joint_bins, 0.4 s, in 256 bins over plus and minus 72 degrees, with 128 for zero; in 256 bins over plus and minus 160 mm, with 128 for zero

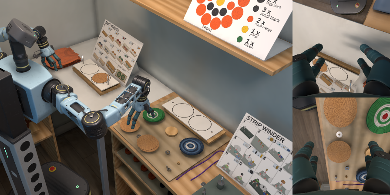R joints 80 110 -72 113 97 -96 18, 308 -514 136, 1 1 -100, 97 -26 1, 112, tips 19 -66 131, 19 66 131, -19 65 131, -19 -65 132. L joints 103 73 -88 136 -71 80 153, 342 165 160, 4 -31 -95, 0 95 -31, 78, tips 19 47 131, 19 -47 131, -19 -47 131, -19 47 131. Torso joints 610. Base. Camera -671 -1247 1257, 63 45 -63, 59 -81 1

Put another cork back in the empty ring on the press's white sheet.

122 132 114 124 125 146 119 254 128 128 128 128 128 128 128 128 128 128 128 128 128 128 128 128 128 128 128 178 128 128 128 128 128 128 128 128 128 128 128 128 128 128 128 128
